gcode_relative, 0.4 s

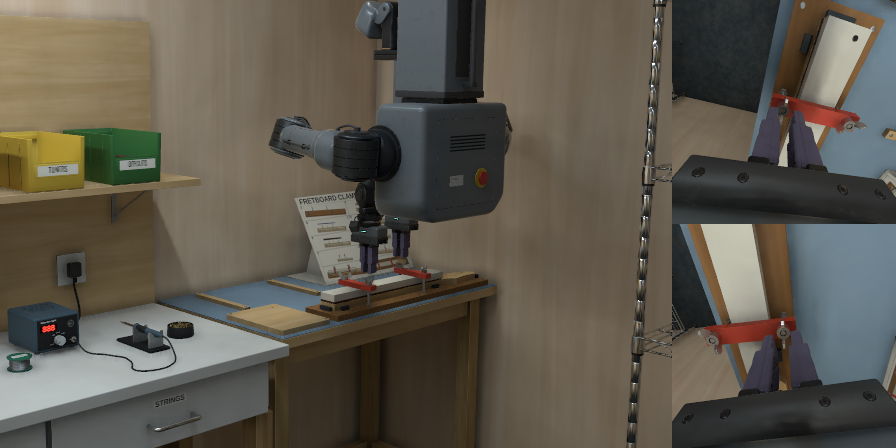R 429 -364 1026, 0 0 -100, 100 6 0, 17. L 335 -121 1027, 0 0 -100, 100 8 0, 15. Base. Camera -1492 1838 1588, 70 -70 -16, -71 -71 1

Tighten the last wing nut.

T1 G91 G1 X-0.3 Y0.9 Z-19.9 A0.1 B-0.1 C-6.8 S17.4
T2 G91 G1 X-0.3 Y-1.6 Z-20.2 A0.0 B0.5 C-3.2 S14.7
